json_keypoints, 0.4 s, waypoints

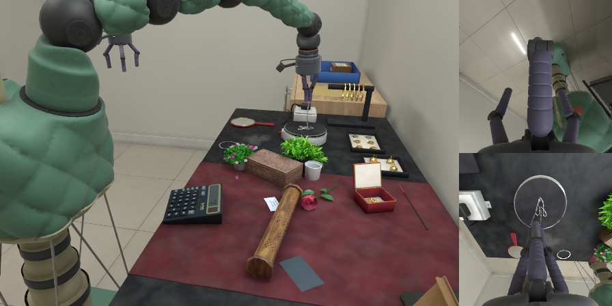R 572 -678 156, 9 -8 -99, -87 -50 -4, 2. L 544 -2 234, 0 0 -100, 0 -100 0, 102. Camera -617 -648 477, 89 19 -42, 21 -98 0
{"right": {"points": [561.3, -668.2, 274.9, 581.9, -672.2, 156.2, 562.7, -683.3, 155.4]}, "left": {"points": [544.6, -2.6, 353.8, 544.4, -63.4, 233.7, 544.5, 58.6, 233.9]}}

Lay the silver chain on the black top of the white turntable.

{"right": {"points": [571.7, -668.4, 200.6, 589.2, -671.1, 81.5, 571.7, -681.3, 80.9]}, "left": {"points": [544.1, -2.9, 354.0, 543.8, -63.7, 233.9, 543.9, 58.3, 234.1]}}
